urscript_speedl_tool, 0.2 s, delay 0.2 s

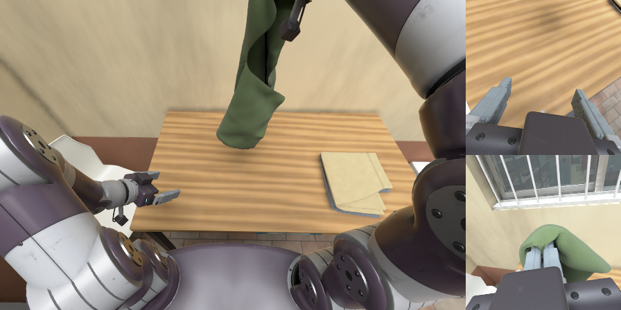R 70 90 509, -25 25 94, 97 0 26, 7. L -220 582 322, 46 70 55, 76 1 -65, 94. Base. Camera 1602, 0 80 61, 100 0 0

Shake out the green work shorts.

speedl(in_tool([0.000, -0.002, -0.003, 0.00, 0.00, 0.00]), a=5) # right
rq_move(240) # right
speedl(in_tool([-0.001, 0.002, -0.002, 0.00, 0.00, 0.00]), a=5) # left
rq_move(0) # left
set_base([0.000, 0.000, 0.00])
